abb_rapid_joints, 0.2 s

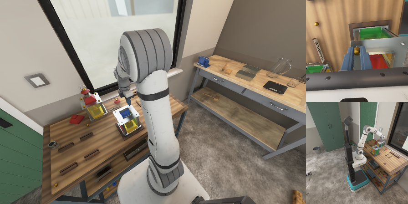R joints 4 14 113 0 53 83, 513 -34 203, 0 -1 -100, -100 -5 0, 13. Torso joints 532. Base. Camera -8 105 707, 60 -39 -70, -55 -83 0
MoveAbsJ [4.1,14.4,112.9,-0.3,52.6,83.2], vmax, fine, tool0;
g_MoveTo 12.6;
Set_torso [531.7];
Set_base [0.0,0.0,0.0];

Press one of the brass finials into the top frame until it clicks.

MoveAbsJ [4.1,14.5,112.9,-0.3,52.4,83.2], vmax, fine, tool0;
g_MoveTo 0.0;
Set_base [-0.2,0.0,0.0];
